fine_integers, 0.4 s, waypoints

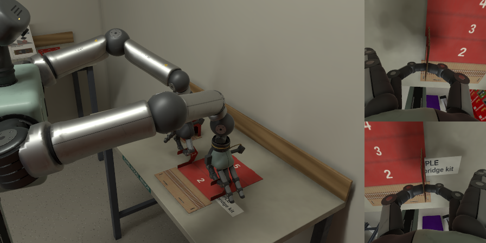R 647 -110 948, 0 -1 -100, 20 -98 1, 0, tips 0 -10 129, 23 99 132, 0 5 131, -23 102 130. L 600 105 947, 0 -1 -100, 21 -98 1, 0, tips 0 10 128, 23 -99 132, 0 -4 130, -23 -101 131. Base. Camera 203 -949 1711, 30 82 -48, 94 -34 1
64742,-10999,94797,31146,3173,-42,0,0,-1008,12872,2303,9913,13228,0,483,13053,-2303,10185,12968,60035,10545,94729,31183,3308,39,0,0,1045,12808,2303,-9938,13212,0,-370,12972,-2303,-10104,13063,0,0,0

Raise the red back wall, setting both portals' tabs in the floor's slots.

64445,-11024,94778,31150,3306,369,0,0,656,11674,2303,8982,13904,0,-2189,10836,-2303,9162,13821,59747,10406,94806,31197,3453,444,0,0,-600,11644,2303,-8848,14023,0,2193,10880,-2303,-9124,13869,-1,1,3
